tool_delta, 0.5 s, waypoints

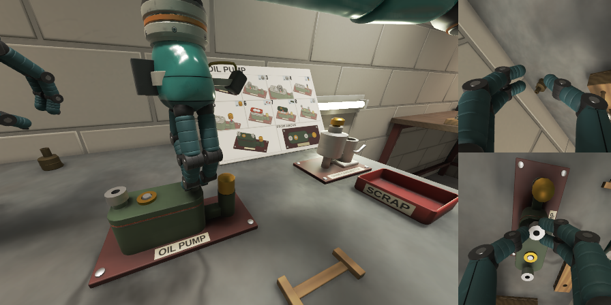R -52 109 183, 0 100 -2, 56 -2 -83, 10, tips 0 -14 145, 12 13 147, -12 13 146. L -324 38 257, -10 83 55, -31 50 -81, 23, tips 0 21 145, 12 -20 147, -12 -19 146. Base. Camera 1022, 0 39 92, 100 0 0

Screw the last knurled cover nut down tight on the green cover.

R503502500499501635490t500515494i500488496m500490496 L500500500500500500499t500500500i500500500m500501500 B500500500
